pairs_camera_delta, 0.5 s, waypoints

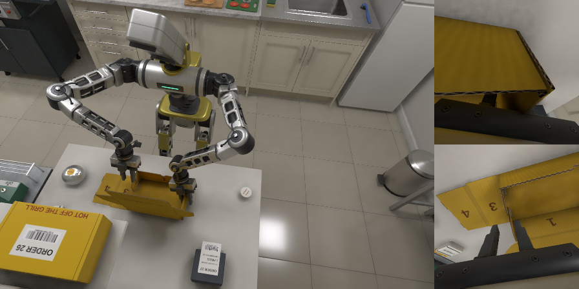R -387 148 1086, -10 80 59, 98 17 -7, 30. L -139 260 1135, 11 86 49, 96 3 -27, 28. Base. Camera 1118, 4 -56 -83

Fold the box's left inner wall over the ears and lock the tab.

R: position x=+0 y=+2 z=+0 rotation rx=+0.2 ry=+0.0 rz=+0.0 | L: position x=+1 y=+0 z=+5 rotation rx=-1.2 ry=+0.4 rz=-0.6 grip=-1 | base forward=+0 left=+0 turn_left=+0.0
